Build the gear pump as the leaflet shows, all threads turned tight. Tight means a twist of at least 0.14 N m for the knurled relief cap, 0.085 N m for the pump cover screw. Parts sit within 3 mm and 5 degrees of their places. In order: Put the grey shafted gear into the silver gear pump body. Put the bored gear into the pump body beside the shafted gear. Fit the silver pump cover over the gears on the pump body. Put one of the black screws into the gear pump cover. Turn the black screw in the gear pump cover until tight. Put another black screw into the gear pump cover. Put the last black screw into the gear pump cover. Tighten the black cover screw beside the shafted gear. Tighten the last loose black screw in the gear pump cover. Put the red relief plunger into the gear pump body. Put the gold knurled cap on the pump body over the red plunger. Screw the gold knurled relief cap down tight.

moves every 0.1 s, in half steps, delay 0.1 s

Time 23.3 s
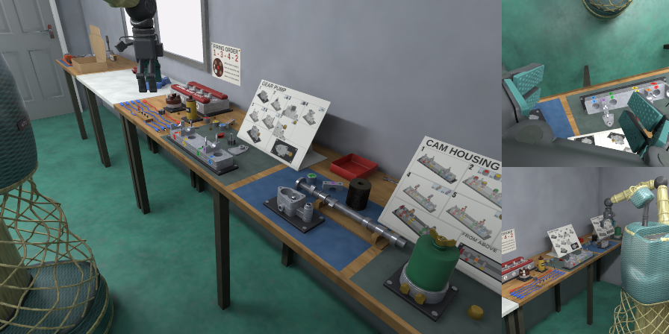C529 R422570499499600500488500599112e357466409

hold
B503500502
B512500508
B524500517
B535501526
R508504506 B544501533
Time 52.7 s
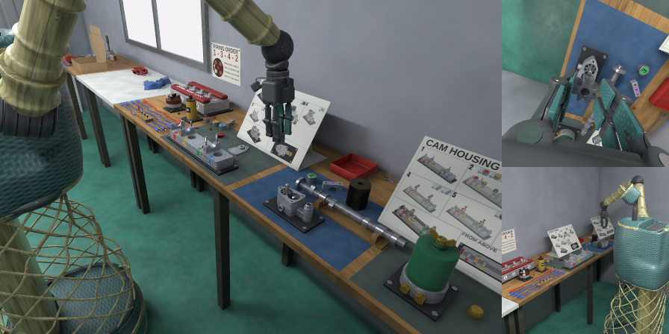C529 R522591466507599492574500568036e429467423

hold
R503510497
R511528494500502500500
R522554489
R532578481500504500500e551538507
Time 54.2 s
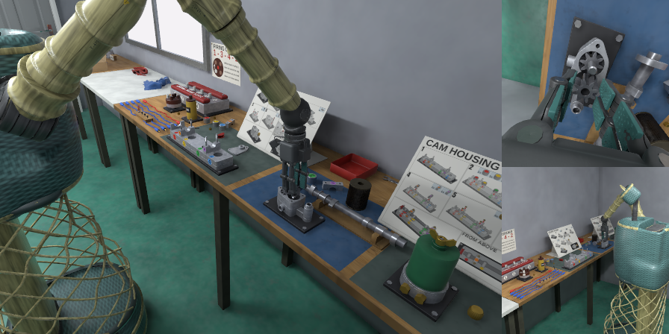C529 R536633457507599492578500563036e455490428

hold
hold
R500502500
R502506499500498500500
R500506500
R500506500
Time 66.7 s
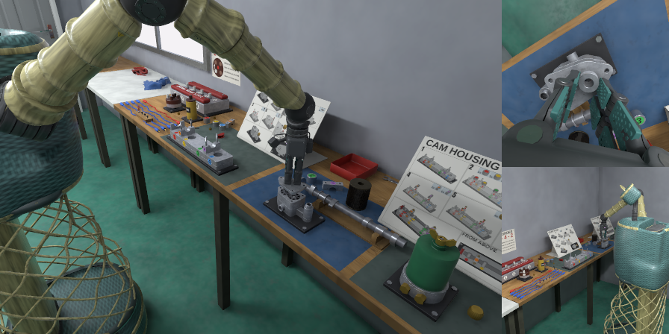C529 R535629463500600500511500599027e456501405

R498506501
R500510500
R498518501499500503500
R499522503
R498524501e511514501
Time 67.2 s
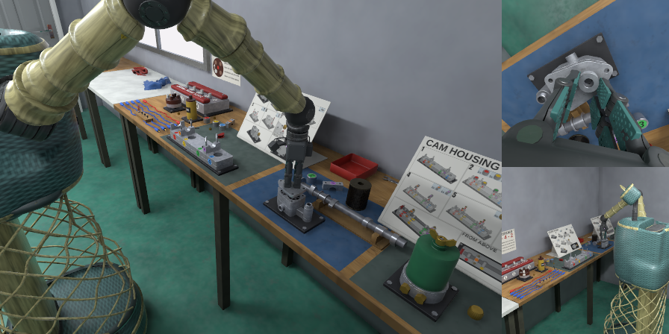C529 R535633463499600500511500599027e458502406

R498518501
R498510501
R498504501
hold
hold
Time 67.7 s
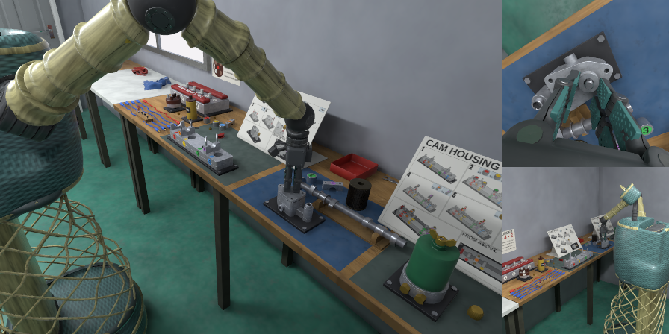C529 R535637463499600500511500599027e460504406

R499498503
R499500503
hold
R500500500
hold
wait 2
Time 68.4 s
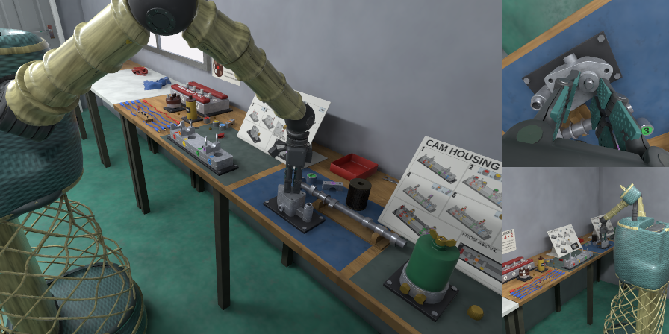C529 R535637463499600500511500599027e460505407

R498500501500500500510
R498500501500500500509
hold
hold
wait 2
R499482503500496500500
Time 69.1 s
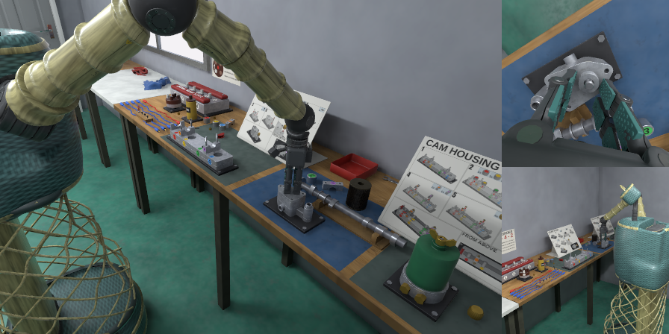C529 R535637463499600500511500599036e460505407

R499464503500492500500
R497442503500486500500
R491430505500480500500e475480475
R484432516500476500500e476480478
R473444528500472500500e479480488
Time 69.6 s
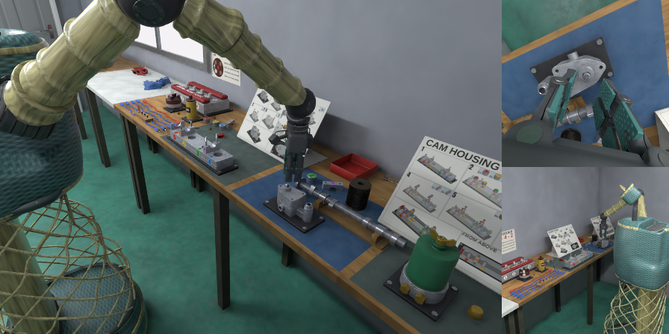C529 R534625464499600500498499600036e456501403

R459456547498466501500e484480497
R445464562498456501500
R430470576500446500500
R419478586500440500500e494486515
R415488593500436500500e502492520
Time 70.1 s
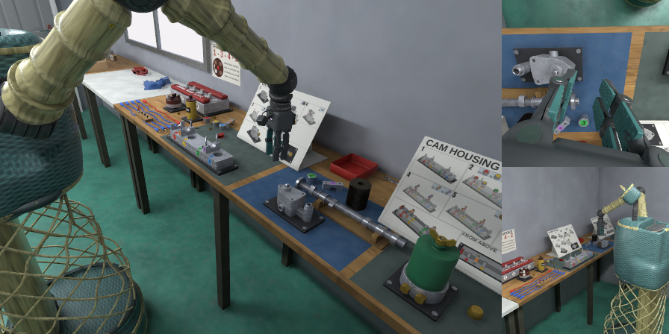C529 R520614479499600500459500591036e451495403

R414494596500434500500e507494527
R414498596500434500500e511496534
R412500596501434502500e513498540
R410500597501434502500e515500546
R412502596503434501500e514500550
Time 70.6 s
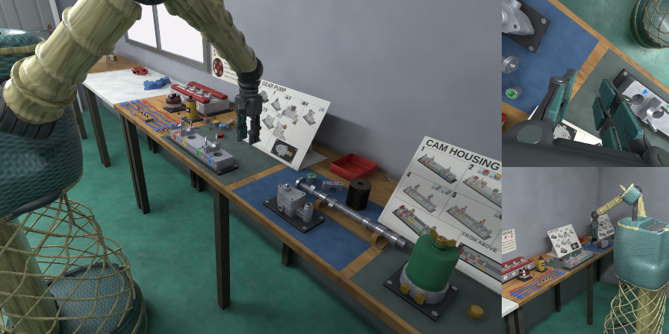C529 R497613505500600498413500550036e453493412

R414502596503434501500e516500556
R414502596501434502500e518502561
R412502596500432500500e516504568
R412504596502432499500e515504573
R412502596503434501500e515506577
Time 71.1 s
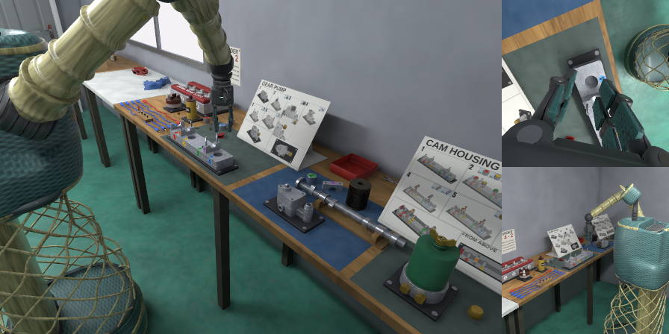C529 R474614531501600498401501489036e457492429

R412502596501436502500e512508582
R412504596501434502500e510512587
R414504596503434501500e508514588
R414504596503434501500e507516590
R414504596501434502500e503520594
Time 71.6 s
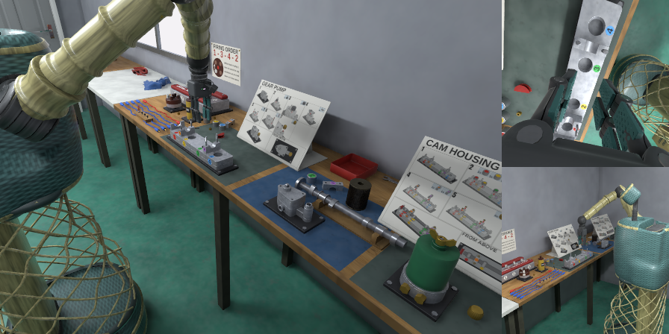C529 R450614557501600499426500433036e459494452

R412504598501434502500e500524597
R412504598503434501500e496526596
R414502596503434501500e492526597
R414502596502434499500e488530599
R412502596502434499500e484534600
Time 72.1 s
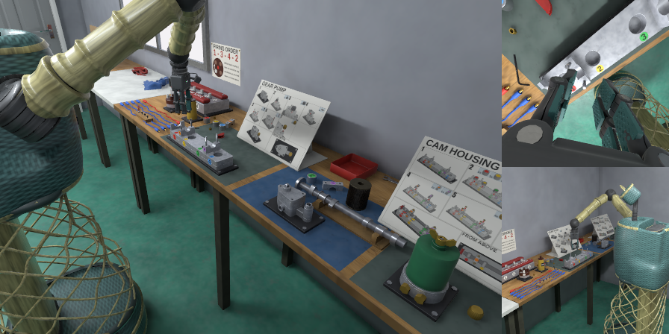C529 R427615582501600499479499402036e458499479

R412504596501434502500e480538599
R414502596501434502500e476538599
R414502596503434501500e471540598
R414500596502434499500e466542595
R414502596502434499500e462546595
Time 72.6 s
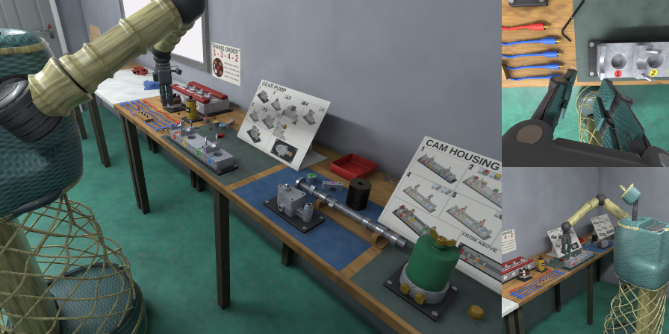C529 R403616608500600499541499409036e452509507

R414502596502434499500e455548595
R414504596500434500500e450548592
R416510591500436500500e445550590
R421516587503440501500e445550581
R433524577503446501500e451552569
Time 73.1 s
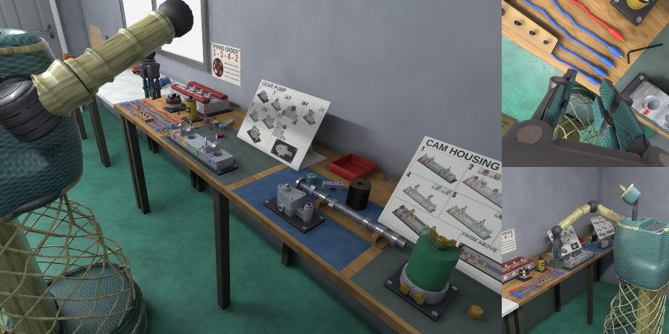C529 R380617634501600499586499450036e439522533

R443532565502452499500e453552562
R453542555502456499500e459552554
R459552547502460499500e464554545
R471562533502464499500
R483568520502466499500
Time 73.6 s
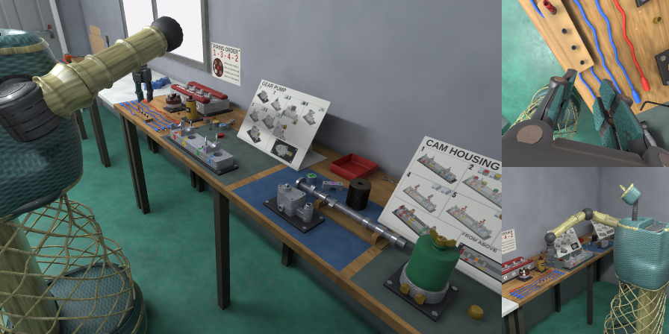C529 R366628650500600499600500491036e426536549

R495568510502470499500
R497564505503476501500e502544512
R501548502500484500500e506536504
R502530499500490500500
R499512498
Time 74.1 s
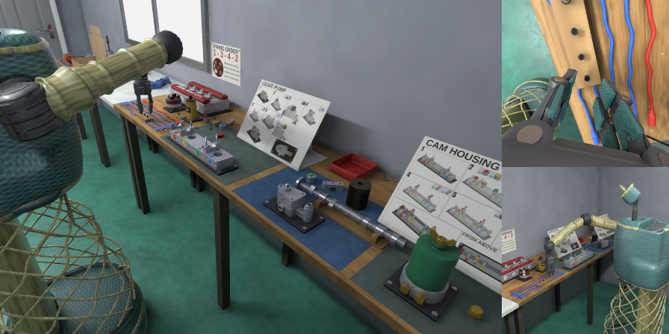C529 R365644652500600499599500514036e424548554

hold
hold
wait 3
R502500499
hold
hold
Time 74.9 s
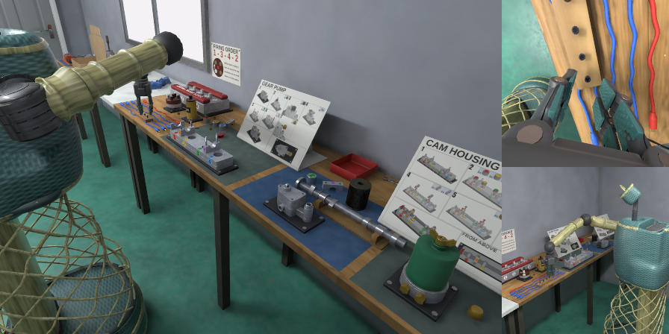C529 R365645652500600500599500515036e424549554

hold
R500514500500500500482
R498528501
R498528501
R500518500
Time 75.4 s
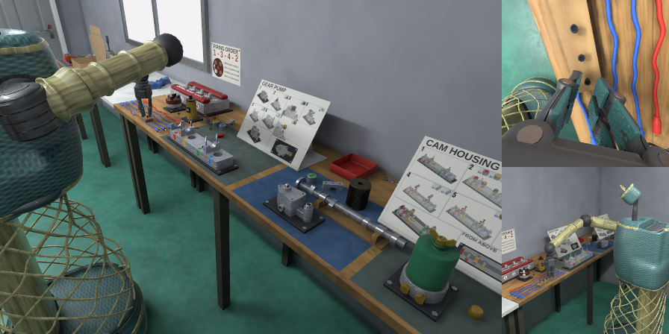C529 R365648652500600500599500515018e424551555

R500508500
R500502500
hold
R500500500
R500500500500500500482
hold
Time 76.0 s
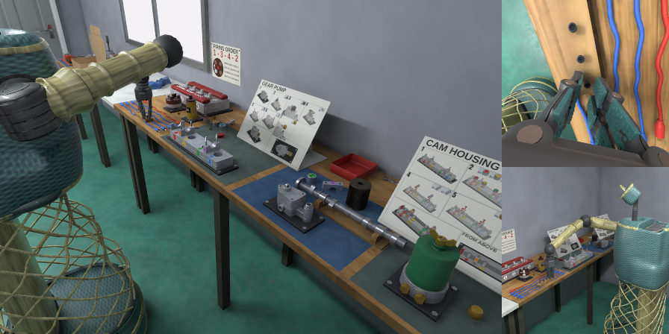C529 R365650652500600500599500515018e424552555

hold
hold
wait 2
R500492500
R500480500
R499458498500506500500e504478492
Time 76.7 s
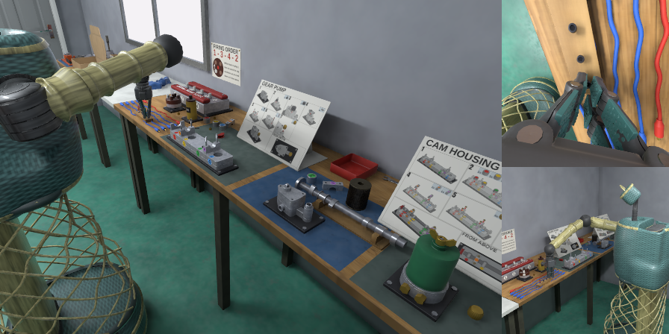C529 R365649652500600500599500515008e424551555

R499438498500516500500e503466491
R500424500500536500500e499454490
R500418500500554500500e494444489
R499428498500552500500e492448490
R499440498500542500500
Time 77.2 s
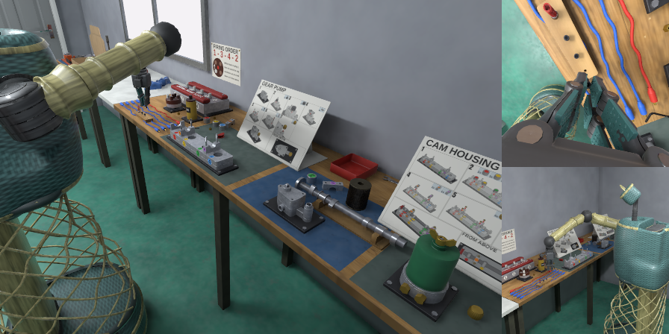C529 R365631652500600500599500484008e424541552

R500460500498528501500
R501476502498518501500
hold
R500498500
hold
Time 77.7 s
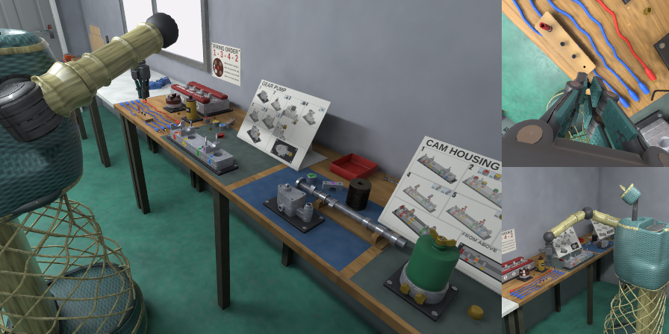C529 R365623652500600499594500466008e422534551

hold
B500500495
B500500480
B500500462
R505498496 B500500451
B500500450
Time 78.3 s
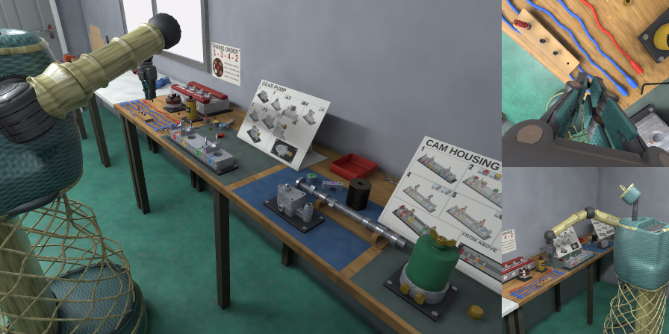C529 R378623647501600499591499459008e426534545

B500500459
B500500476
hold
R495500504
hold
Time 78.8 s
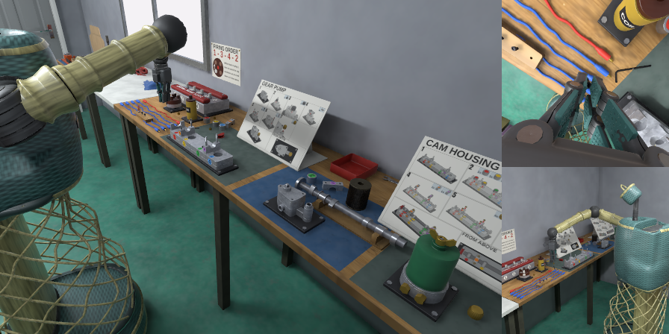C529 R394623639500600500586500450008e433534530

R500500500
hold
hold
hold
R500484500500502500500
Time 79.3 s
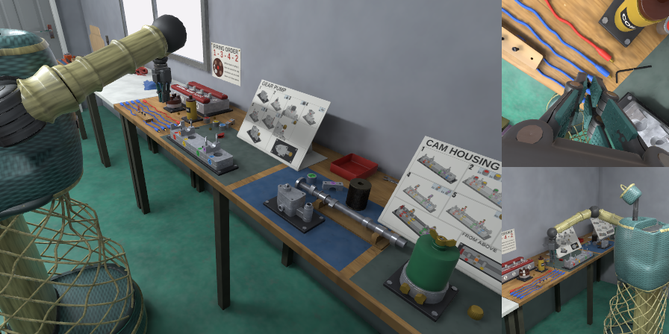C529 R394623639500600499586500450008e433534530

R501468496
R505456484500504500500
R511454469500504500500
R519458449500506500500e531466452
R528466430500508500500e543468438
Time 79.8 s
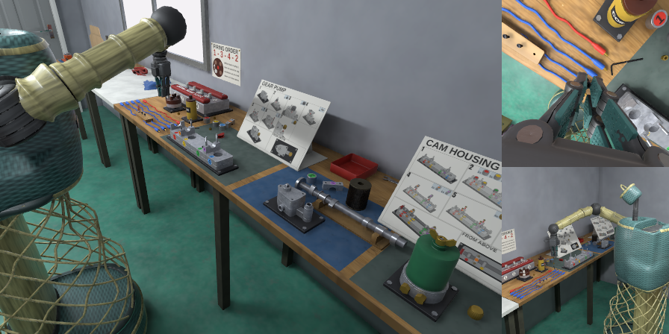C529 R396614635501600500585499447008e434527526

R535474407498508501500e552462420
R542480390498508501500e557460403
R545486380498510501500e557464393
R545492376499512503500e554470390
R549498374498512501500e551474386
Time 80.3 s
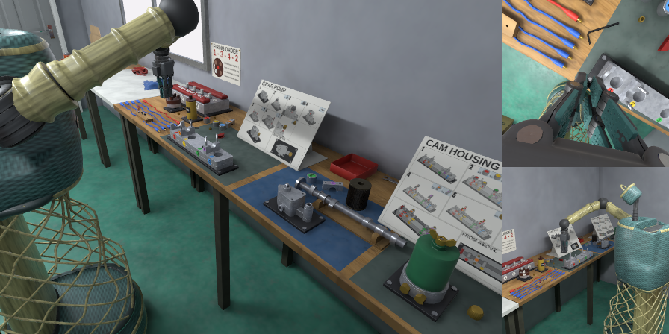C529 R406609607501600500580500440008e447517503

R554502377498510501500e546480384
R559504379498510501500e542486383
R565504384498510501500e537490381
R571506388498512501500e533496382
R574508393498512501500e529504383
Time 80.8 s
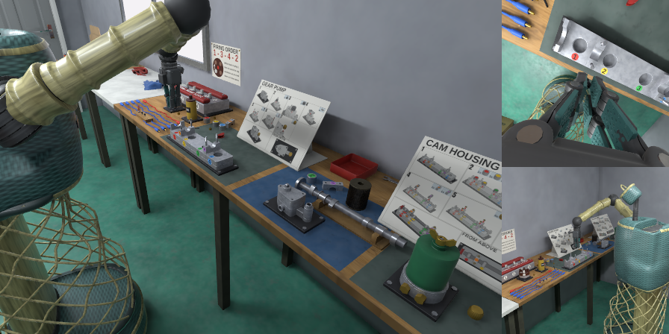C529 R421609574500600501574500432008e460512471

R579508400498510501500e524508387
R583510407497510499500e519512391
R590512409497510499500e515518392
R598514413498510501500e511522393
R603516418500510500500e507524399
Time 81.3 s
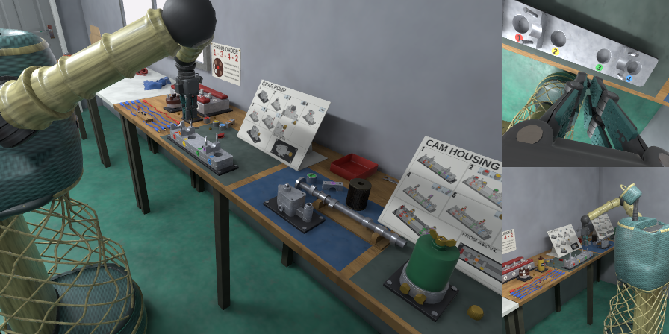C529 R444612548500600500567500425008e466515439

R607516421499512498500e504524408
R608516425499512498500e502528415
R608516426499510498500e500530422
R608516425499510498500e497530425
R609514422499510498500e495530428
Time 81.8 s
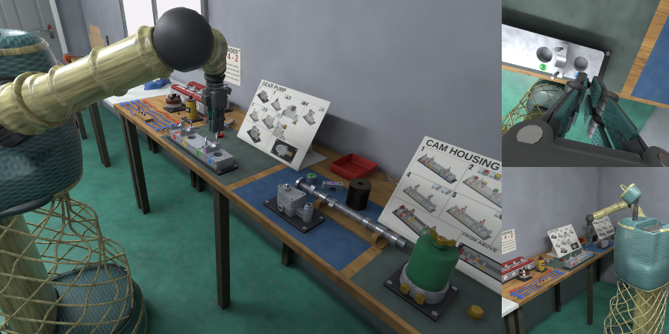C529 R472616527500600501559501419008e467522414

R606512419497510499500e493528433
R603510416497508499500e490524436
R600510414499506498500e488524439
R599508411e486524439
R596506407e486524444
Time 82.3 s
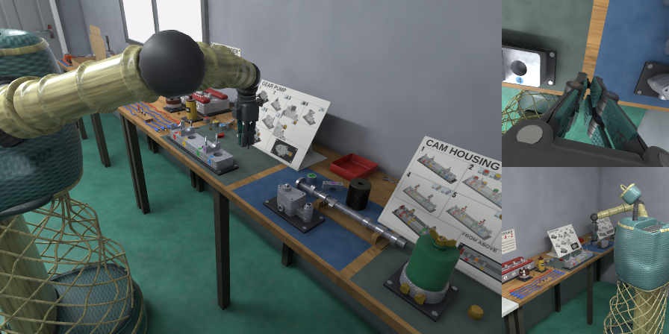C529 R500619504500600500553500415008e464530395

R593504406e484524446
R590502403e485526448
R587502400e484522452
R585504399e484518457
R579506402e489524466
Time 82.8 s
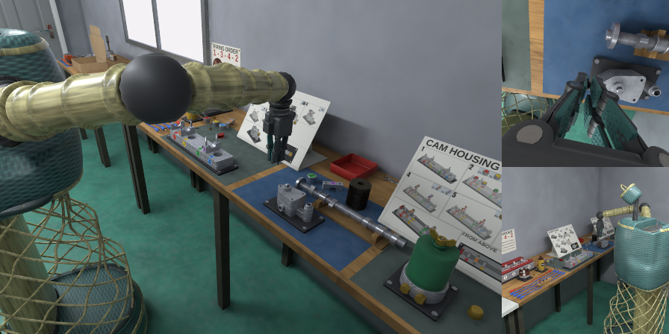C529 R525621477499600501553501415008e460537380

R572514411
R560520428
R543528450
R526532470
R511530488
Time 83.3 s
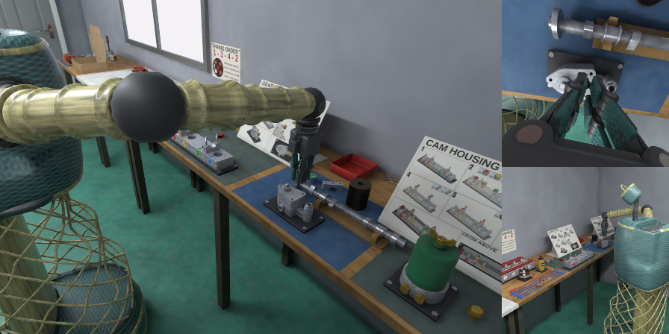C529 R541626457499600501553501415008e458543373

R504524499
R499514503
hold
hold
hold
hold
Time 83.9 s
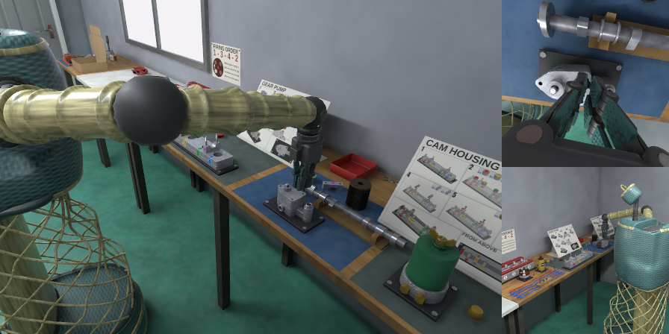C529 R542631456500600500553500415008e459544374

hold
R499498503
hold
R499498503
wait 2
R499504503
R499510503e502510499
R498510501
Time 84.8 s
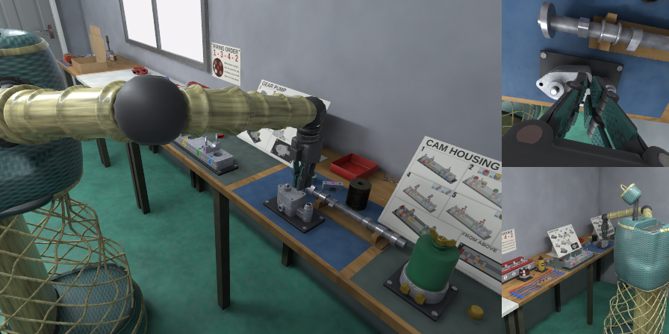C529 R542631457500600500553500415008e459544374

R498508501
R498506501
R499506503
R499506503
R498504501
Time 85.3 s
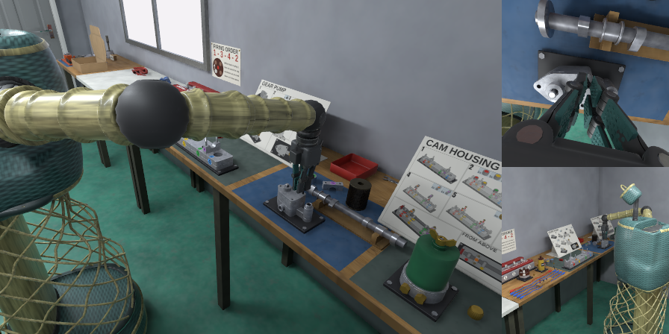C529 R542634457500600500553500415008e459546374

hold
hold
hold
R501502502
R501504502
R500508500
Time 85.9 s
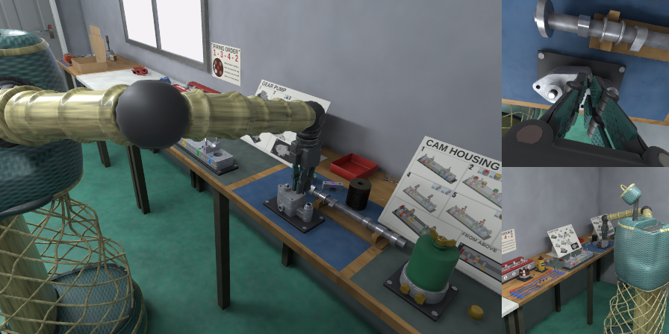C529 R542635457500600500553500415008e459546374

R498510501
R498508501
hold
hold
hold
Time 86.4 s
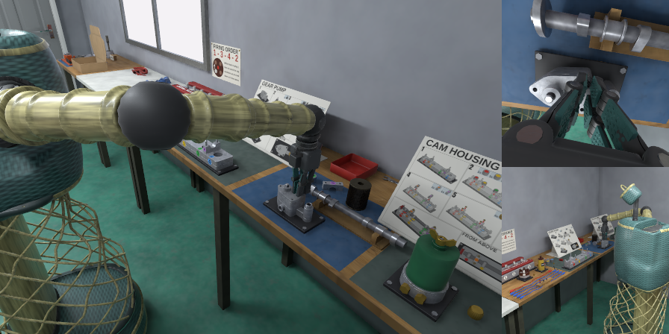C529 R542637457500600500553500415008e460547374

R498502501
R499504503500504500500
R499504503500526500500
R497502505500552500500e504500505
R496500508500578500500
R497500509500594500500
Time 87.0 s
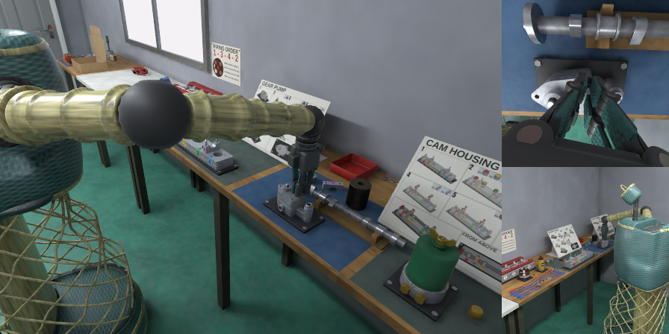C529 R541638457500600500535500406008e460546375

R499500511501602502500e504488513
R501500510503604501500e504490511
R503500510503602501500e504490511
R503500510500602500500e504480520
R505502509500604500500e505446540
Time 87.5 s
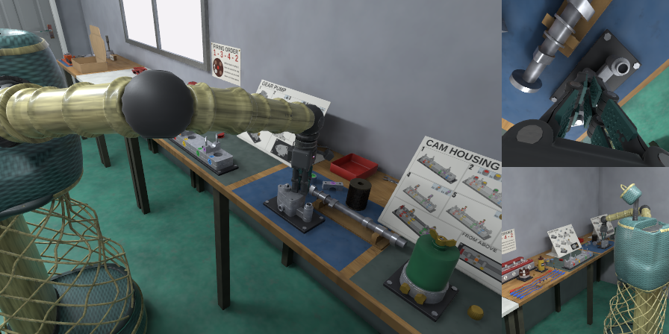C529 R542637459500600500446500416008e461543378

R506502506501606502500e502436546
R506502506501608502500e502454537
R507502502500608500500e502472527
R506502500500608500500
R506502498501608502500e501478523
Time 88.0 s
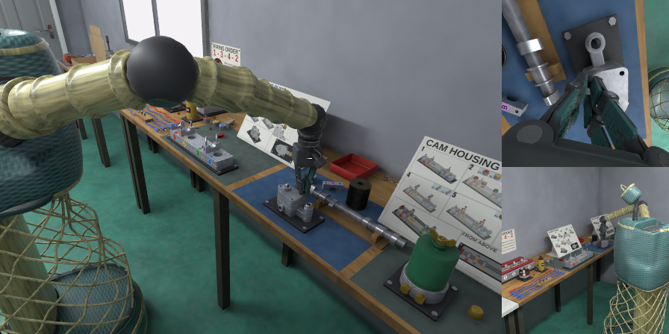C529 R544637460500600500400500500008e462531387

R506502498501608502500
R503502497500608500500e501478521
R503502495500608500500
R500502494501608502500
R498502494501612502500e498474526
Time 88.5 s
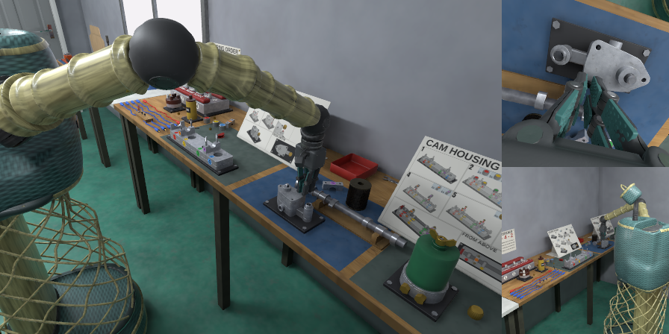C529 R546637459500600500447500585008e462524393

R496502493501614502500
R494504494501614502500e495468531
R492504494499612503500e495466535
R490504495499612503500e494464540
R489504497501614502500e493462544
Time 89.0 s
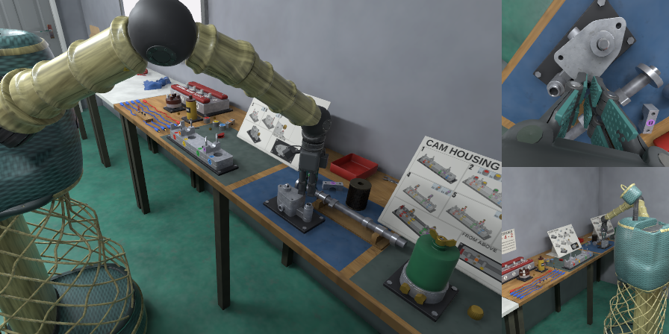C529 R546637456500600501548499588008e460516401

R487504498501614502500e493462551
R485504501501616502500e493462557
R484504503501618502500e492462566
R485506505501614504500e493466570
R487506506501594504500e495476561
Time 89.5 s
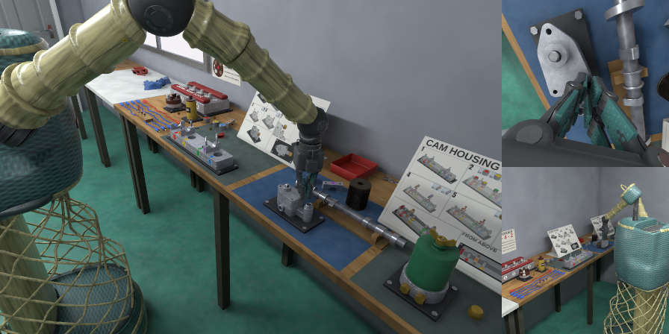C529 R544637455501600500600499498008e458505415

R490506508499570503500e497484547
R492506507499538503500
hold
hold
R499502503501476502510
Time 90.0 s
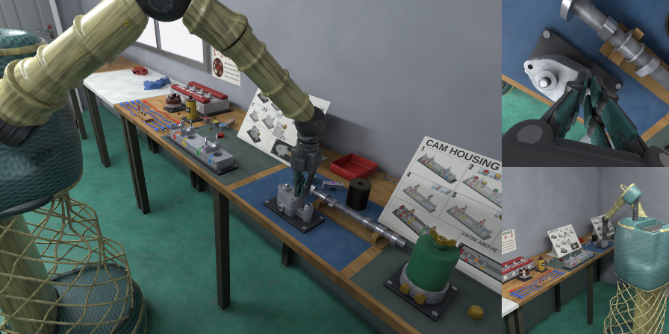C529 R543637455501600500584499446008e457501424

R503500501501450502506
R504500501500418500500e508524449
R507500502500394500500
R509498501500384500500e510538434
R509498503499382498500e510542436
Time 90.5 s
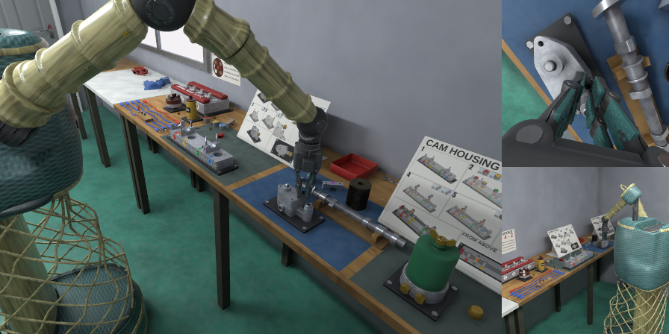C529 R544637456500600500600500499014e458505415

R508500506499384498500e509542444
R506500506500388500500e508542453
R504498507500388500500e507540458
R503498510499388498500e506538462
R501498510499388498500e506534468
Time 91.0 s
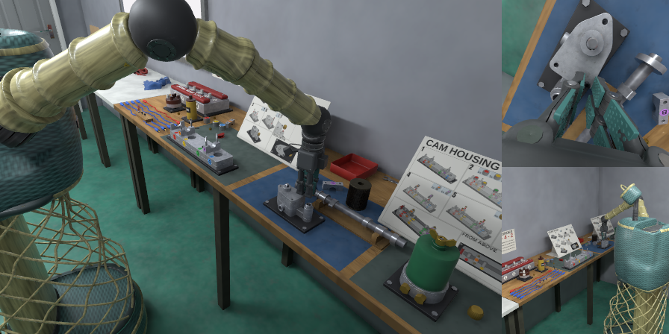C529 R546637457499600500547500588014e460516401

R499500511499388498500e506534473
R497500511500388500500e504532473
R495500510500388500500e505530475
R492500509499390498500e503528476
R492500507499392498500e501526477
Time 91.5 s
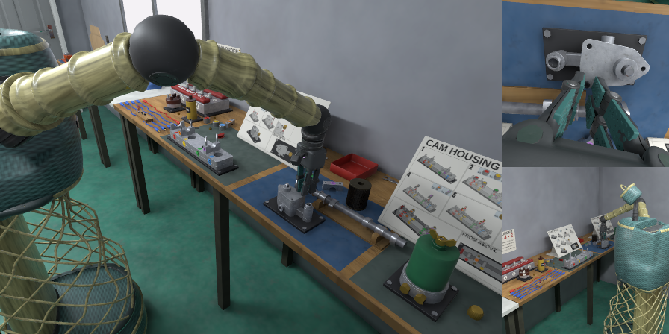C529 R546637459499600500447500585014e462525393

R491500505499392498500e501526477
R491498505500394500500e499522479
R488500502498394501500e499522479
R490500501497394499500e499524479
R489500499499394498500
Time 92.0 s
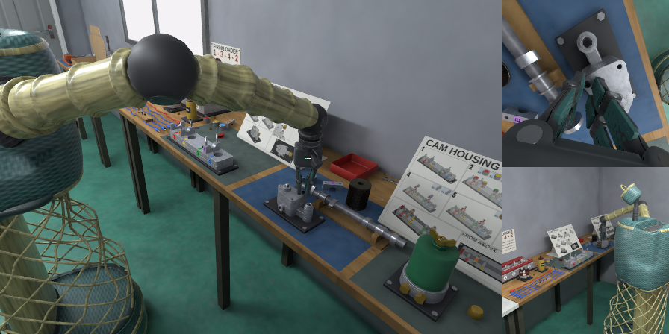C529 R544637460500600500400500500014e462531387

R491498497500394500500
R492498494500392500500e497522478
R492500496500394500500e497524478
R494502494499398498500
R496498493499408498500
